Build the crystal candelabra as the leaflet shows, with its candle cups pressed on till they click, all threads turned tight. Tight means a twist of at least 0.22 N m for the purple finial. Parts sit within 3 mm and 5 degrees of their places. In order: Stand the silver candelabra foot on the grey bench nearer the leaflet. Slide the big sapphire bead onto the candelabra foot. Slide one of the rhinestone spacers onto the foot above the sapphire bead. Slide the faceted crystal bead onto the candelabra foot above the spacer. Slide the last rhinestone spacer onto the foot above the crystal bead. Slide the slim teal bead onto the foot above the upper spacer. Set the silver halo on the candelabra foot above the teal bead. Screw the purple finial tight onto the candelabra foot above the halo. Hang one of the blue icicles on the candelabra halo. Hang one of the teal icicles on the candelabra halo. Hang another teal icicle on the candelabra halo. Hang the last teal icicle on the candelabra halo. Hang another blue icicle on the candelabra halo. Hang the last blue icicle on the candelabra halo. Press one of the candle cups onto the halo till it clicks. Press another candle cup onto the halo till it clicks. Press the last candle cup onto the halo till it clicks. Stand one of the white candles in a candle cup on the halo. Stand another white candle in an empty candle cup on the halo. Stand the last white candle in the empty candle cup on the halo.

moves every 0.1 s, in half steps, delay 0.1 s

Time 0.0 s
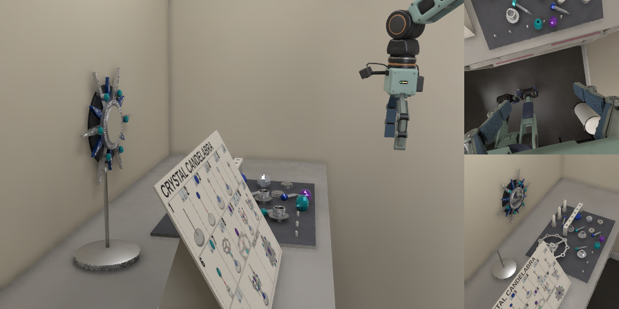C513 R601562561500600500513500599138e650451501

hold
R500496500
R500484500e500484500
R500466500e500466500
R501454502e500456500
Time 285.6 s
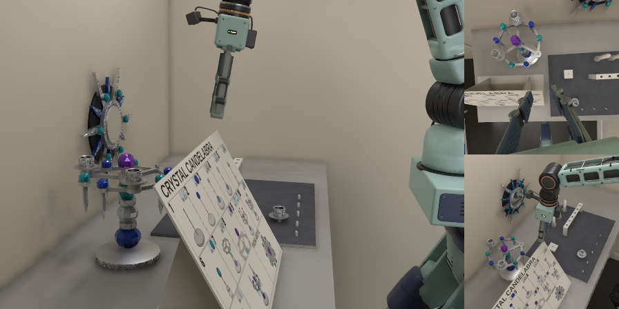C513 R496536522485599499495500600045e593448523

R565514567503514496500
R559530559502514495500
R550556551500512496500
R541574544501510497500
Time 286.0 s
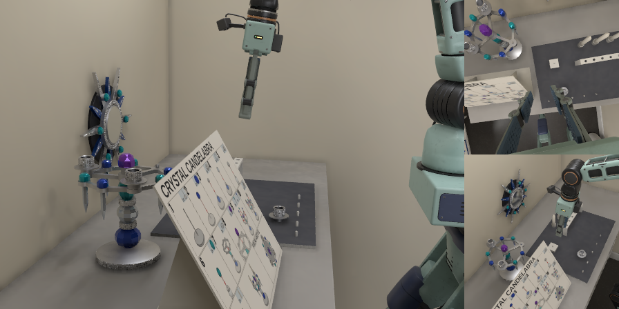C513 R511539537487599501507500600045e604445528

R538586537501510497500
R535588536500512496500
R535590536501512497500
R536590537499510498500
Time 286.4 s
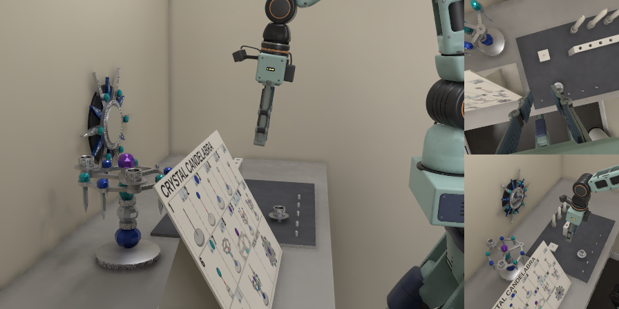C513 R520557545489599502515500599045e603445529

R537586535499510498500
R537586535501510497500
R534584534501510497500
R530578531499510498500
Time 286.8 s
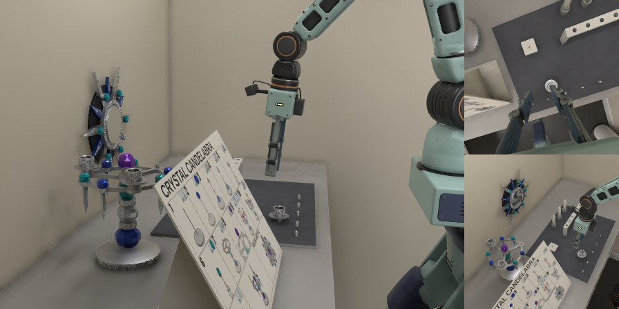C513 R528577553491600502523500597045e595447530

R525560525500508500500
R517536516500506500500
R508516507
hold
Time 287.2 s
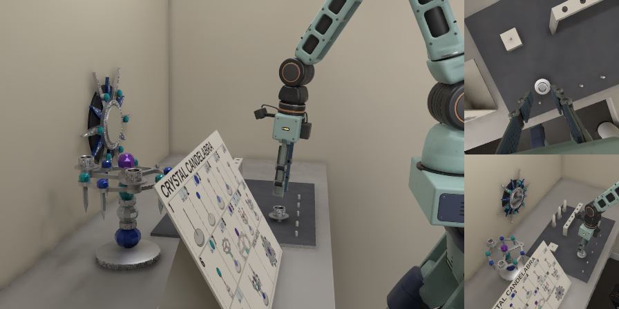C513 R534590559492600502529500596045e587451533

R499500498
hold
hold
hold
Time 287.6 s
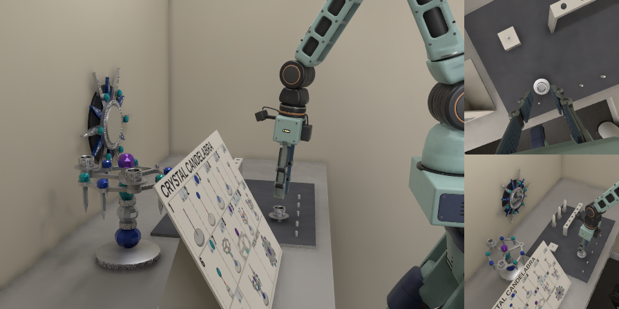C513 R534591559492600503529500596045e586451533

R500514500
R498532501e470516498
R496546502e458522502
R496550500e458524511
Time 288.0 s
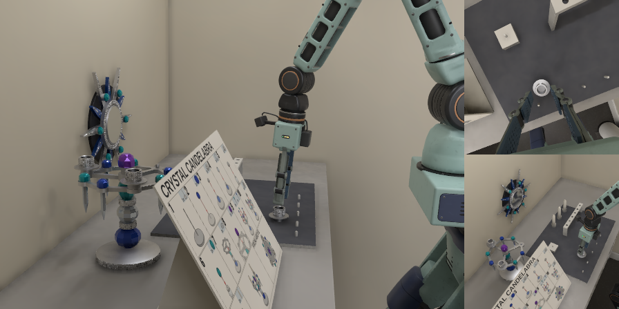C513 R534596559492600503529500596045e583453533

R496540502
R496524502
hold
hold
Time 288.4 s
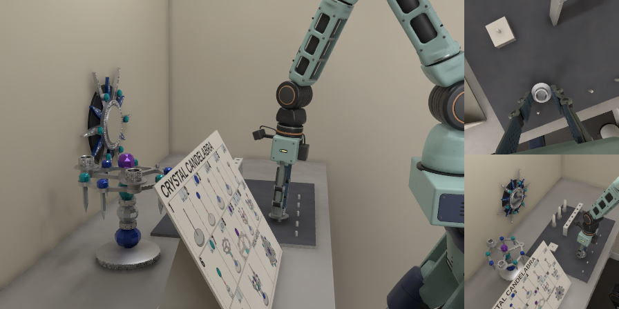C513 R533603559492600503529500596045e576457535

R502500499
R502500499500500500475
hold
R500500500
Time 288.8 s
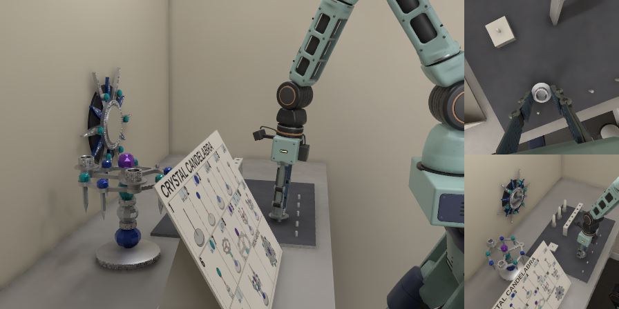C513 R533603559492600503529500596040e576457535

hold
hold
hold
R500496500
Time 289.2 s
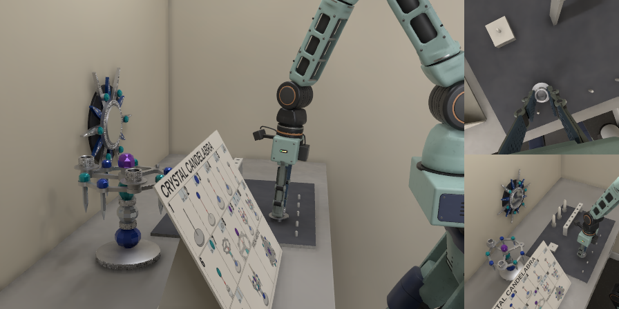C513 R533603559492600503529500596028e576457535

R500486500
R500472500
R500458500
R500456500
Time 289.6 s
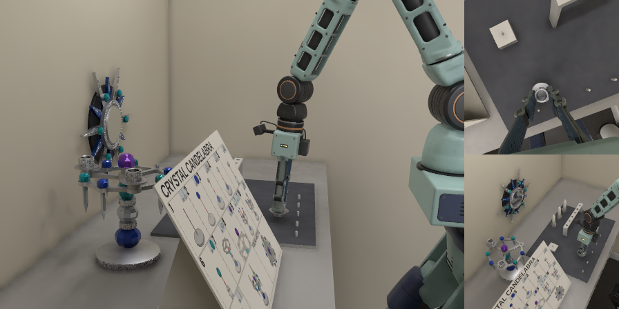C513 R533599559492600503529500596028e578455534

R500464500
R498476501
hold
R500498500
